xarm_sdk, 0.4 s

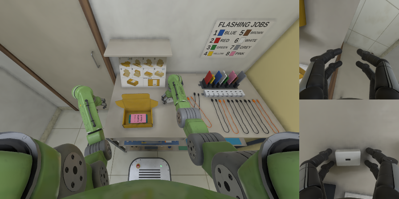R 622 -172 15, 1 0 -100, -27 96 0, 83, tips 18 -50 147, 18 49 147, -18 49 147, -18 -49 147. L 498 371 118, 24 10 -97, -38 92 0, 36, tips 18 26 146, 18 -26 147, -18 -26 147, -18 27 147. Base. Head 0 56. Camera 105 1 797, 56 0 -83, 0 -100 0
right.set_servo_cartesian([622.3, -172.4, 14.9, -179.8, 0.3, -164.5])
right.set_gripper_position(562)
right.move_thumb(18.5, -50.0, 146.8)
right.move_index(18.4, 49.3, 146.6)
right.move_middle(-18.4, 49.4, 146.7)
right.move_ring(-18.4, -49.0, 146.5)
left.set_servo_cartesian([497.8, 371.4, 117.9, -179.9, 15.1, -157.5])
left.set_gripper_position(241)
left.move_thumb(18.3, 26.2, 146.4)
left.move_index(18.4, -25.6, 146.8)
left.move_middle(-18.4, -26.0, 146.5)
left.move_ring(-18.4, 26.5, 146.6)
base.move(0.0, 0.0, 0.0)
head.move(0.0, 56.0)

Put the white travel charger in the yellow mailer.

right.set_servo_cartesian([621.9, -172.4, 15.0, -179.8, 0.3, -164.5])
right.set_gripper_position(367)
right.move_thumb(18.5, -35.7, 146.9)
right.move_index(18.4, 33.0, 146.6)
right.move_middle(-18.4, 33.2, 146.7)
right.move_ring(-18.4, -32.3, 146.5)
left.set_servo_cartesian([497.5, 371.5, 118.1, -179.9, 15.0, -157.5])
left.set_gripper_position(243)
left.move_thumb(18.3, 26.1, 146.2)
left.move_middle(-18.4, -26.1, 146.5)
left.move_ring(-18.4, 26.3, 146.5)
